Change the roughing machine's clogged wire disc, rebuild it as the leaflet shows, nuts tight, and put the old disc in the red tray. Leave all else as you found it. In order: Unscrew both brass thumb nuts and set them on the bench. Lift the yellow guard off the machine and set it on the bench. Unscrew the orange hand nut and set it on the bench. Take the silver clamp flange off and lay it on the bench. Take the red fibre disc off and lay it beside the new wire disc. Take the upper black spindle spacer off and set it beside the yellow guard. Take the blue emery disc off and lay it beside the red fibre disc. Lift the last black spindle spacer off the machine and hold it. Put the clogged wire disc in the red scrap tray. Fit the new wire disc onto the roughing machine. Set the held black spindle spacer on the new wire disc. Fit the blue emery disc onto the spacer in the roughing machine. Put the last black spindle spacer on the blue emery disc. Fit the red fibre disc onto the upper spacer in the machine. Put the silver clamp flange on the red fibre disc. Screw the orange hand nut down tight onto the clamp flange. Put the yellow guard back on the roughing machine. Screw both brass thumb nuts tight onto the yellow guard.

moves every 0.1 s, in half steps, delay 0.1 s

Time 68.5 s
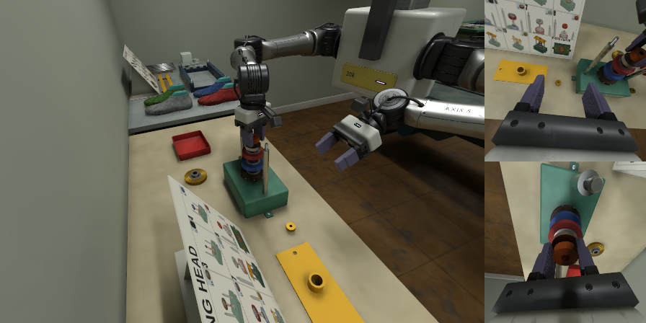C537 R505594398500600500426500433037e504549479 L549587365421554471466500594066e647550325

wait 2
R498500499500450500500e499494502
R498500499500400500500
R498500499500382500500
R498500499498380499500e498498503
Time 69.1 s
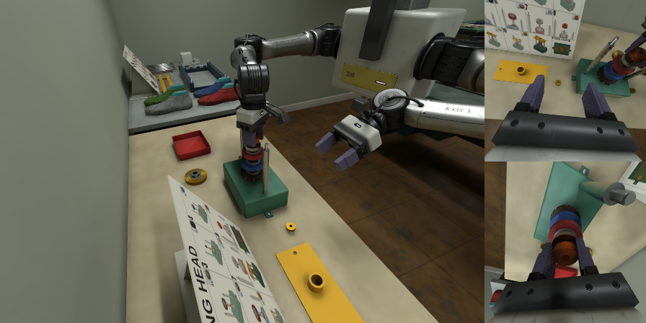C537 R505594398500600501455501411036e504549479 L549587365421554471466500594066e647550325

R497500498498380499500
R498500496500380500500
R498500496500380500500
R498500496498378499500e499498502
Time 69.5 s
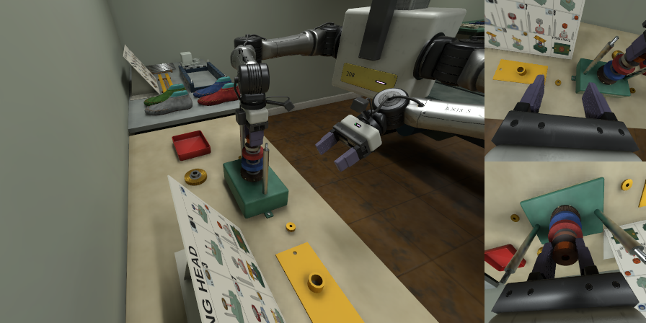C537 R505594398500600501550501414036e504549480 L549587365421554471466500594066e647550325

R499500495498380499500
R499500495498380499500
R500500493498380499500e500500496
R500500493500380500500
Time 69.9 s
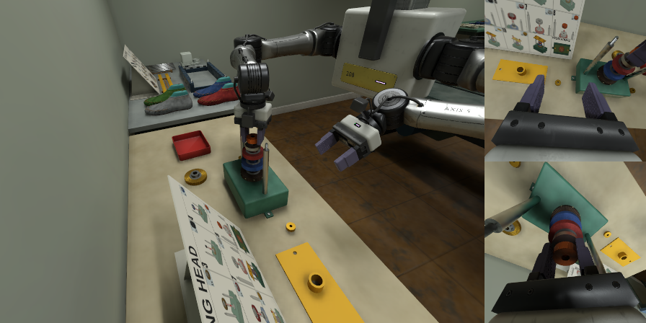C537 R505594399500600500597500474036e503549480 L549587365421554471466500594066e647550325

R501500494498378499500
R502500492498378499500e500500496
R504500493500380500500e502494497
R504500493501380498500e502498497
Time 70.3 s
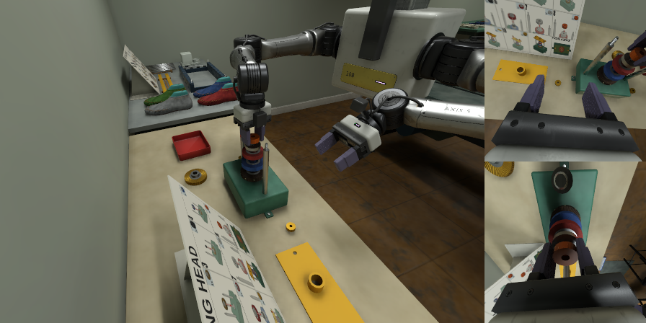C537 R505594399499600500580500560036e503549480 L549587365421554471466500594066e647550325

R506500494501378498500e502500497
R505500496501378498500e502500497
R505500496501380498500
R507500497501380498500
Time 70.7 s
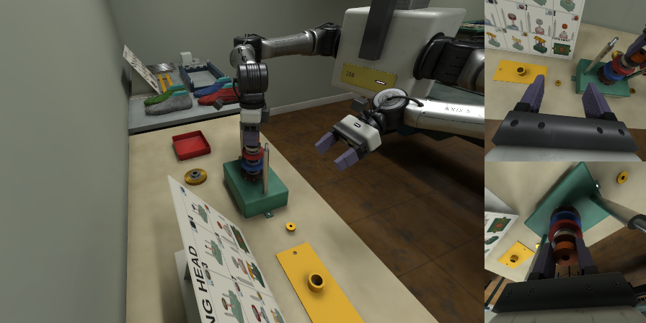C537 R504594398500600500493500600036e503548480 L549587365421554471466500594066e647550325

R507498497501378498500e500498496
R504496498500380500500
R504492498500380500500
R503492499500388500500e501496498
